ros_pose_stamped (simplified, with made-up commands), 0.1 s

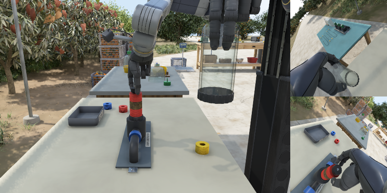R 514 7 192, 0 0 -100, -12 -99 0, 42, tips 15 18 124, 24 76 125, 6 75 125, -10 40 66, -22 39 59. L 480 383 356, 0 0 -100, -54 -84 0, 50, tips 14 -14 125, 24 -78 125, 6 -78 125, -10 -43 56, -22 -41 51. Base. Camera 718 706 369, -31 -91 -27, -95 32 -1
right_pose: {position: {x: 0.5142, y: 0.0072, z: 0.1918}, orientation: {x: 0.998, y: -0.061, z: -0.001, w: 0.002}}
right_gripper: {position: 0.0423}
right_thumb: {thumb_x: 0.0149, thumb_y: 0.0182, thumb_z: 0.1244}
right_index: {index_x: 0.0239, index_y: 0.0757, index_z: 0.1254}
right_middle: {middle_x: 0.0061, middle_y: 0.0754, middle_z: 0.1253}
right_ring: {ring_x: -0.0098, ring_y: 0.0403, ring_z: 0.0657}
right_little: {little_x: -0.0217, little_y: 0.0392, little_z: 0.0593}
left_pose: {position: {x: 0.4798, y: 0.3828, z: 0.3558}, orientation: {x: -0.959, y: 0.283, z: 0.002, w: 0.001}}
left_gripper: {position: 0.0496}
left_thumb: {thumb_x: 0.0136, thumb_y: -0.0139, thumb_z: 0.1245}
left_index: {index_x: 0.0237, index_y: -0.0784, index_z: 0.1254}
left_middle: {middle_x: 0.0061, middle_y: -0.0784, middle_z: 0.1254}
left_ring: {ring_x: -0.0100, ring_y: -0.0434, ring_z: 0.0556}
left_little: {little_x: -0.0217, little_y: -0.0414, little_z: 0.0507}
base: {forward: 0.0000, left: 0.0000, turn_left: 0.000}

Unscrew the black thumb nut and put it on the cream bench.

right_pose: {position: {x: 0.5143, y: 0.0050, z: 0.1922}, orientation: {x: 0.998, y: -0.061, z: -0.001, w: 0.002}}
right_gripper: {position: 0.0433}
right_thumb: {thumb_x: 0.0148, thumb_y: 0.0176, thumb_z: 0.1243}
right_index: {index_x: 0.0241, index_y: 0.0762, index_z: 0.1255}
right_middle: {middle_x: 0.0060, middle_y: 0.0758, middle_z: 0.1253}
right_ring: {ring_x: -0.0099, ring_y: 0.0407, ring_z: 0.0657}
right_little: {little_x: -0.0214, little_y: 0.0395, little_z: 0.0593}
left_pose: {position: {x: 0.4806, y: 0.3807, z: 0.3569}, orientation: {x: -0.959, y: 0.283, z: 0.001, w: 0.001}}
left_gripper: {position: 0.0346}
left_thumb: {thumb_x: 0.0196, thumb_y: -0.0639, thumb_z: 0.1055}
left_index: {index_x: 0.0207, index_y: -0.0497, index_z: 0.1175}
left_middle: {middle_x: 0.0051, middle_y: -0.0515, middle_z: 0.1160}
left_ring: {ring_x: -0.0103, ring_y: -0.0428, ring_z: 0.0556}
left_little: {little_x: -0.0213, little_y: -0.0414, little_z: 0.0507}
base: {forward: -0.0001, left: 0.0001, turn_left: 0.000}
